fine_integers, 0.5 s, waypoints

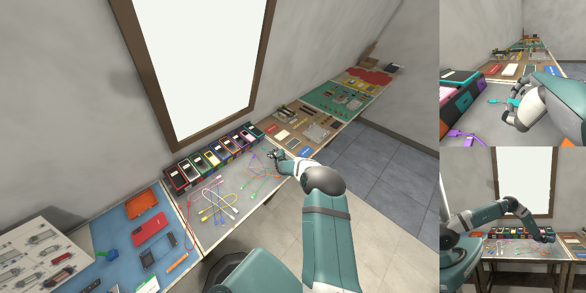R 621 495 47, 7 72 -69, 100 -8 2, 4, tips 19 32 107, 22 58 109, 7 46 62. Base. Head 52 50. Camera -12 234 825, 40 51 -77, 79 -62 0
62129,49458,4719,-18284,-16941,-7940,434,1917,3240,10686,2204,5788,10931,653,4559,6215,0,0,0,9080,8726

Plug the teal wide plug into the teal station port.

62175,56343,853,-17473,-17054,-8157,0,2117,4740,9786,2204,4088,9731,649,4557,6243,9,0,5,9080,8726
